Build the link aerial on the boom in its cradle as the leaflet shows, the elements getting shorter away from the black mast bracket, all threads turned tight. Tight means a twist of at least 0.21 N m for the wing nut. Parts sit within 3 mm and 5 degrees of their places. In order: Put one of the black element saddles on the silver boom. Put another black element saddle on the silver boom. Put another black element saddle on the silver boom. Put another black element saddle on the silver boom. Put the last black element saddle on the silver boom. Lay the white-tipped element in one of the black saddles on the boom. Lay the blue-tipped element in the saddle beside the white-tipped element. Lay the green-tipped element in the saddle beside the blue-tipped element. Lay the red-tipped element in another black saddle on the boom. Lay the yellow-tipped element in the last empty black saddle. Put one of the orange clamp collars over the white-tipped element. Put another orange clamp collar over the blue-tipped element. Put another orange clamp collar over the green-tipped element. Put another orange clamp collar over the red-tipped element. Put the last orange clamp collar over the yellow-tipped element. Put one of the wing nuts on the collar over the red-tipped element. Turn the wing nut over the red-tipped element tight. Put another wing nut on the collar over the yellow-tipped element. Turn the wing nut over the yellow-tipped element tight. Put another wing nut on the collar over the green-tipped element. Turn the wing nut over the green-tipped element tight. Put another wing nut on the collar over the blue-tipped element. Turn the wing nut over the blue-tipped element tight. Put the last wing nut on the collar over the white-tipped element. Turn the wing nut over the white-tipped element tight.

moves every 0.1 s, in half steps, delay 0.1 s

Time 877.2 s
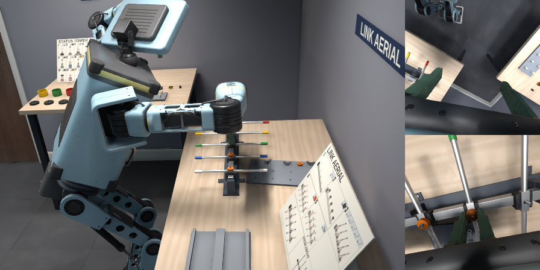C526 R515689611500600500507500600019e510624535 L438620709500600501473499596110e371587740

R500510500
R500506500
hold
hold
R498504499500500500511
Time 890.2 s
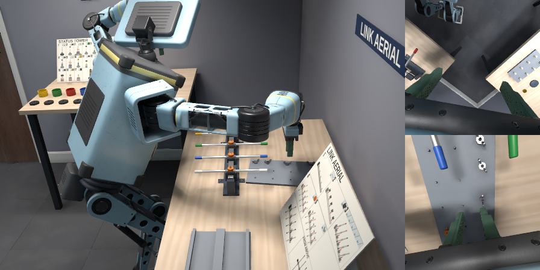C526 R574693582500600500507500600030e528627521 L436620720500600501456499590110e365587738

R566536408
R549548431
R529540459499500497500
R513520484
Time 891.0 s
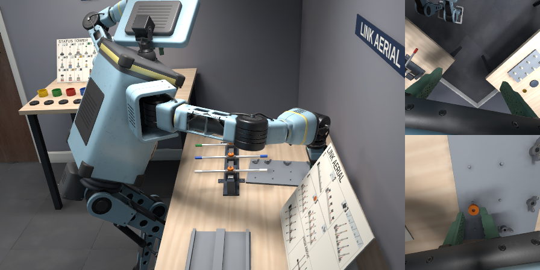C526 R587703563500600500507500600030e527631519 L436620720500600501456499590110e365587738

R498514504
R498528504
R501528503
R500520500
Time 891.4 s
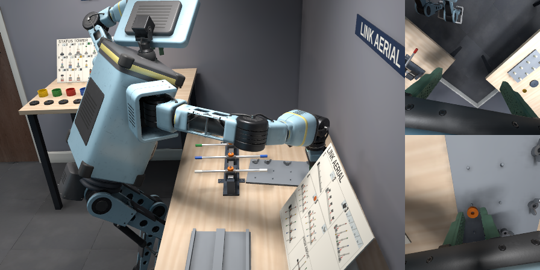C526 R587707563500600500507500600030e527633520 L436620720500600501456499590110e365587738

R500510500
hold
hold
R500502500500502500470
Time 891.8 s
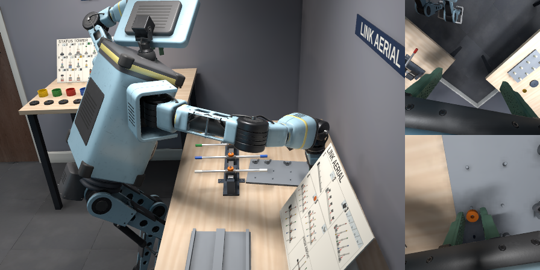C526 R587709563500600500507500600030e527633520 L436620720500600501456499590110e365587738

hold
R500502500500500500500
hold
hold
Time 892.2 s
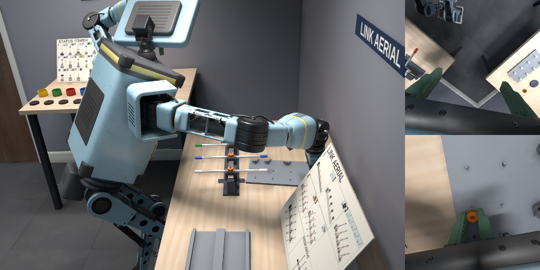C526 R587709564500600500508500600019e527634520 L436620720500600501456499590110e365587738

hold
R486472526
R468444555e504472502
R453436582e508468511
R442446598e513480523
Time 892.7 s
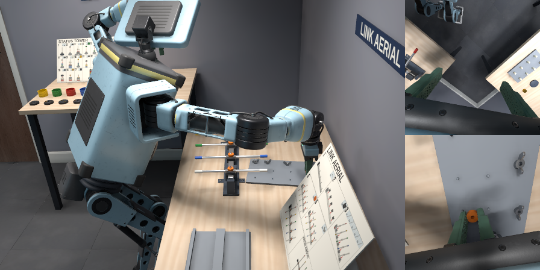C526 R581700574501600500508500600019e528629521 L436620720500600501456499590110e365587738

R437450607e518480535
R437452607
R433456607
R428460604
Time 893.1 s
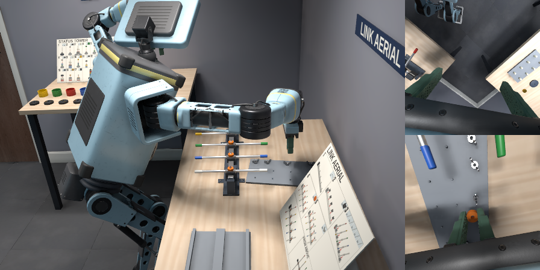C526 R567689597501600500508500600019e532625530 L436620720500600501456499590110e365587738

R418470597e518482555
R407480588e515480556
R395490580
R389496574501500503500
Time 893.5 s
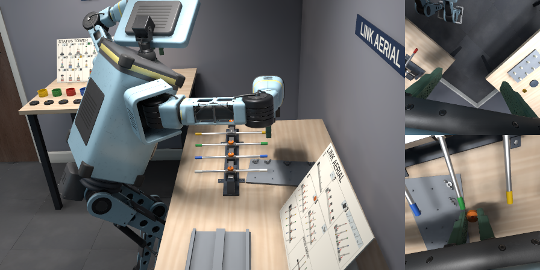C526 R547684617501600500508500600019e536622542 L436620720500600501456499590110e365587738

R388502569
R390500568e509496571
R400502562e506492574
R419500549e501496569
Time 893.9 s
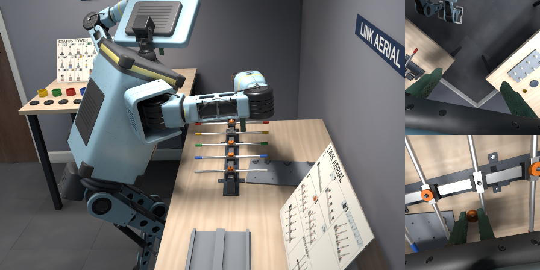C526 R524685632500600500508500600019e538622557 L436620720500600501456499590110e365587738

R454498530e500496538
hold
R500500500
hold
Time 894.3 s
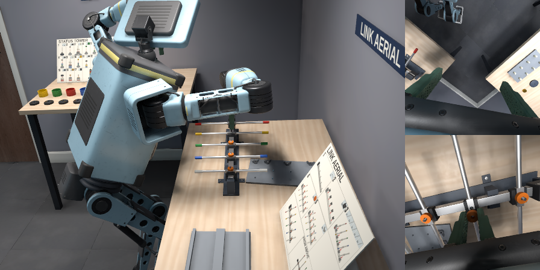C526 R518684635500600500508500600019e538621562 L436620720500600501456499590110e365587738

R500500500
R495502502
R493506501500498500500
R494506499
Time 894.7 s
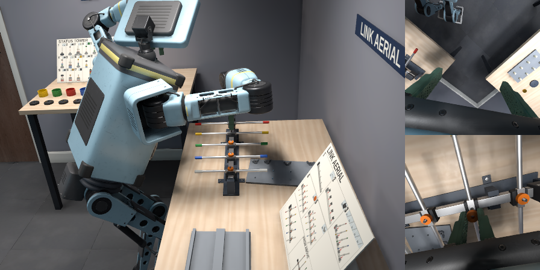C526 R517685636500600500507500600019e538621562 L436620720500600501456499590110e365587738

R497506501
R500506500
R500508500
R500510500
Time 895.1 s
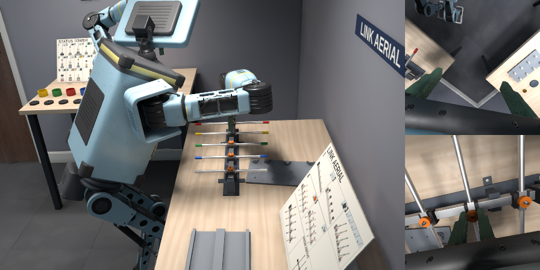C526 R517686636500600500507500600019e538622562 L436620720500600501456499590110e365587738

R500512500
hold
hold
hold
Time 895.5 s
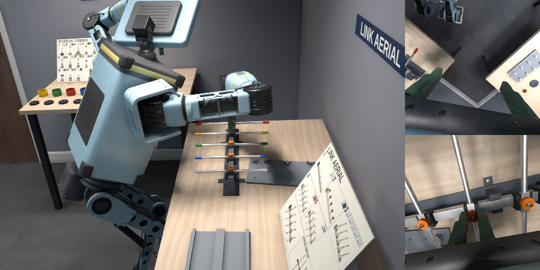C526 R517688636500600500507500600019e538623562 L436620720500600501456499590110e365587738

R500506500
R500510500
R500512500
R500510500
hold
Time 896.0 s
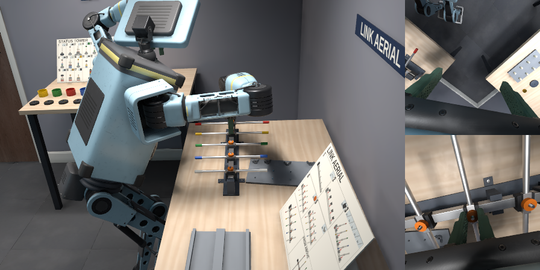C526 R517690636500600500507500600019e538624563 L436620720500600501456499590110e365587738

hold
hold
R500506500500500500511
hold
hold
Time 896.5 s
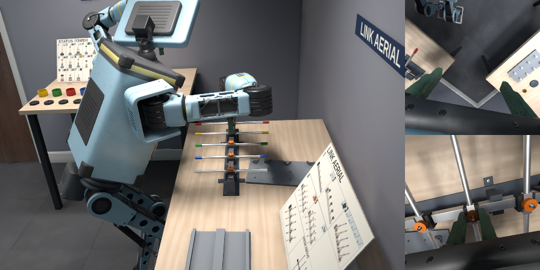C526 R517690636500600500507500600030e538624563 L436620720500600501456499590110e365587738

hold
R506480497500502500500
R517444489
R544440474500504500493
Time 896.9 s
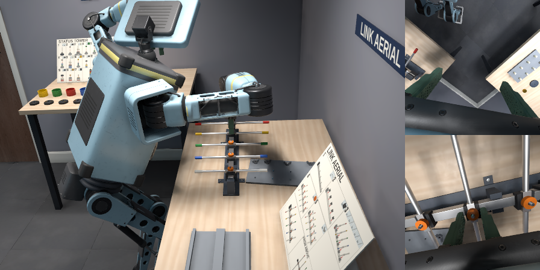C526 R519685635500600500508500600030e538622561 L436620720500600501456499590110e365587738

R578472456500508500500
R604504443500510500500e495504429
R611516437500510500500e493506437
R611518437500510500500e491508441
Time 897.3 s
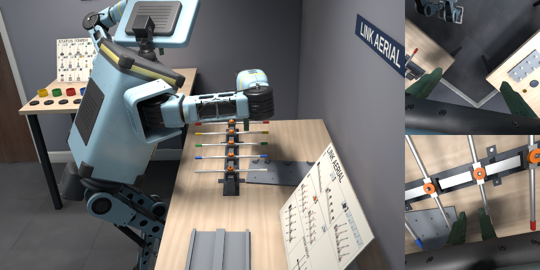C526 R539683623500600500514500599023e537621547 L436620720500600501456499590110e365587738

R609518436500510500500e491512450
R609518436498510499500e492512464
R609520436498508499500e494512474
R609518438501508498500e497512485
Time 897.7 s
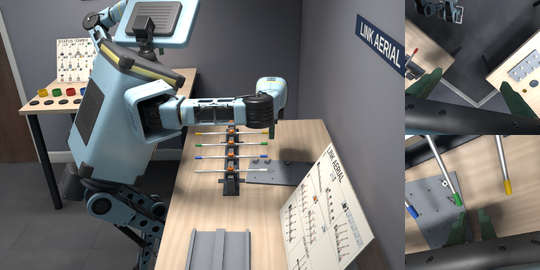C526 R563687609500600500521500598023e535624538 L436620720500600501456499590110e365587738

R609520438499510497500e498512492
R609520438499510497500e502512505
R608528440499510497500e506516519
R584546454501508498500
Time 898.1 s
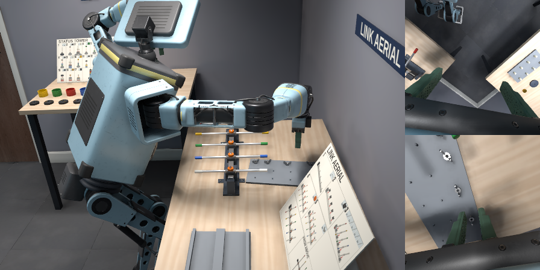C526 R586692595500600500529500596023e535627539 L436620720500600501456499590110e365587738

R546568475501506498500
R515564492
R504532500498502499500
R501506503
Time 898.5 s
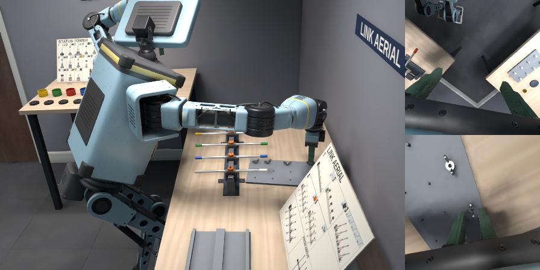C526 R592703592499600500532500595023e536633542 L436620720500600501456499590110e365587738

hold
hold
R497516501
R497530501
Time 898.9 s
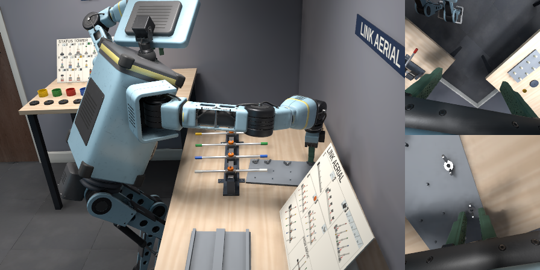C526 R592704592500600500532500595023e536633543 L436620720500600501456499590110e365587738

R497530501
R500520500
R500510500
hold
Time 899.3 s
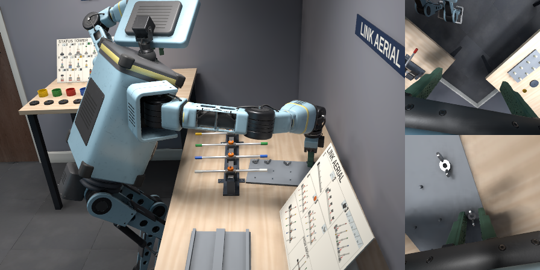C526 R592709592500600500532500595023e536636543 L436620720500600501456499590110e365587738

hold
R500502500501500498477
hold
hold
hold
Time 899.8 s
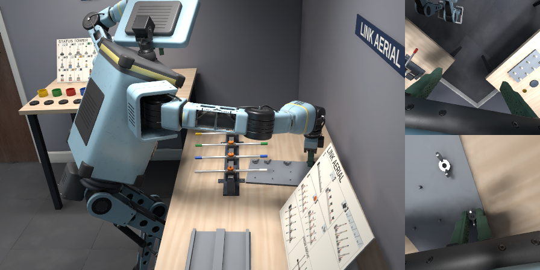C526 R592709592501600500532500595014e536636543 L436620720500600501456499590110e365587738

hold
hold
R484472525500494500500
R466442554499484502500e504466509
R450434580500478500500e508462523
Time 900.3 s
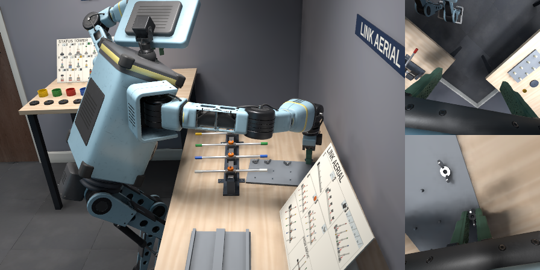C526 R588703598501600500526500596014e536632543 L436620720500600501456499590110e365587738

R439446596500474500500e507472533
R435450603499472502500e507476547
R432454604499472502500e506478556
R429454602500474500500e504476559
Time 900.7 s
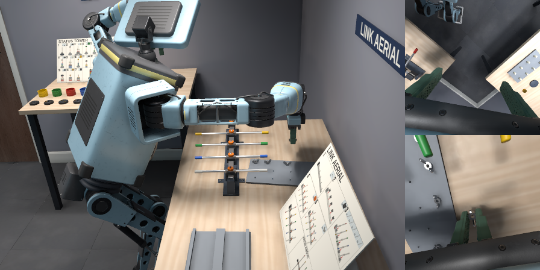C526 R574692620501600500506500600014e538627553 L436620720500600501456499590110e365587738

R423460600500474500500e502480560
R413468594501472503500e500486559
R401480585501472503500e498490558
R394488574500472500500e496490550
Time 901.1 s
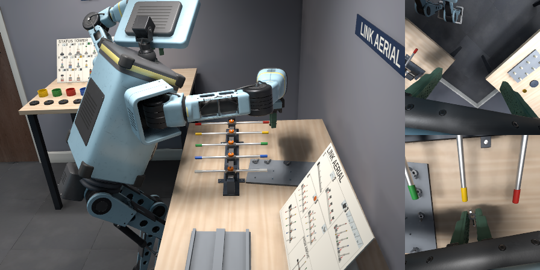C526 R556685640500600500485500599014e538623566 L436620720500600501456499590110e365587738

R388498569500472500500e494496553
R385502565500472500500e491496559
R386502563499472502500
R399502557501476503500
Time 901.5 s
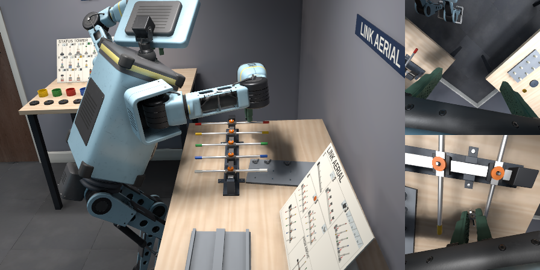C526 R531684655501600499465501594014e536622579 L436620720500600501456499590110e365587738

R416500546502480501500
R452500526
R484500509500496500500
hold
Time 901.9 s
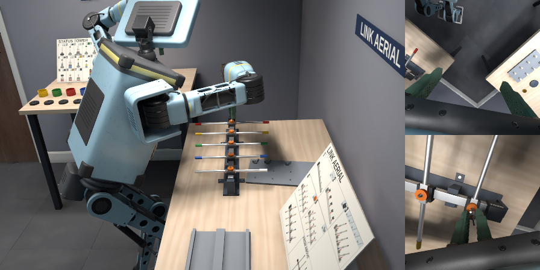C526 R519684661501600500456500590014e534623586 L436620720500600501456499590110e365587738

hold
hold
R497502496
R494504494
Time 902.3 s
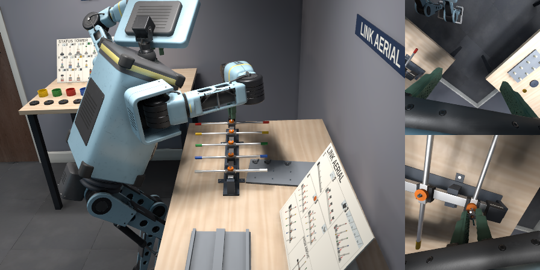C526 R519684661500600500456500590014e534623586 L436620720500600501456499590110e365587738

R496506495
R500506500
R502506501
R500506500500502500500
